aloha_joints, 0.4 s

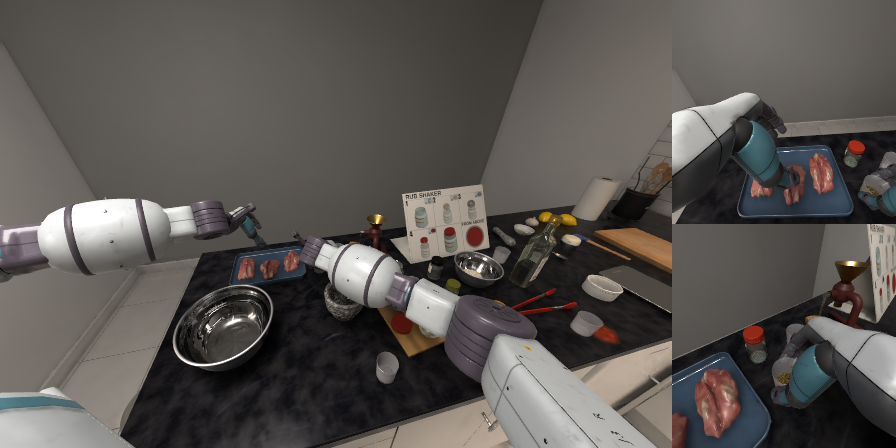R joints 78 -6 -87 67 22 -68 117, 770 357 955, 20 46 -86, 92 -39 1, 48, tips 21 24 154, 30 91 155, 6 92 154. L joints 75 88 -75 117 34 -55 107, 654 533 1113, 45 -19 -87, -64 -75 -17, 73, tips 22 -11 154, 30 -105 155, 6 -104 155. Torso joints 551. Base. Camera 135 33 1555, 80 31 -51, 37 -93 0
[1.313, 1.530, -1.304, 2.047, 0.588, -0.952, 1.871, 0.61, 0.022, -0.011, 0.154, 0.030, -0.105, 0.155, 0.006, -0.104, 0.155, 1.355, -0.101, -1.514, 1.177, 0.387, -1.186, 2.045, 0.40, 0.021, 0.024, 0.154, 0.030, 0.091, 0.155, 0.006, 0.092, 0.154, 0.551, 0.000, 0.000, 0.000]

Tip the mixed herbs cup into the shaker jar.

[1.313, 1.529, -1.304, 2.047, 0.588, -0.952, 1.871, 0.62, 0.022, -0.011, 0.154, 0.030, -0.105, 0.155, 0.006, -0.105, 0.155, 1.355, -0.101, -1.514, 1.177, 0.387, -1.186, 2.045, 0.24, 0.022, 0.034, 0.152, 0.030, 0.086, 0.154, 0.006, 0.089, 0.153, 0.551, 0.000, 0.000, 0.000]
